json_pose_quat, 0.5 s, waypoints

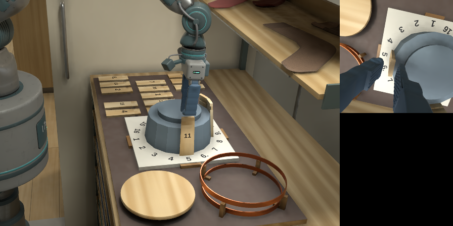R 582 -194 165, -5 -6 -100, 0 100 -6, 25. Base. Camera 347 -1234 701, 16 87 -46, 99 -15 5
{"arm": {"position": [0.582, -0.194, 0.165], "rotation": [0.025, -0.002, -0.999, 0.030], "gripper": 0.025}, "base": [0.000, 0.000, 0.000]}

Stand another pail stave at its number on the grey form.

{"arm": {"position": [0.583, -0.191, 0.163], "rotation": [0.003, 0.040, -0.998, 0.049]}}
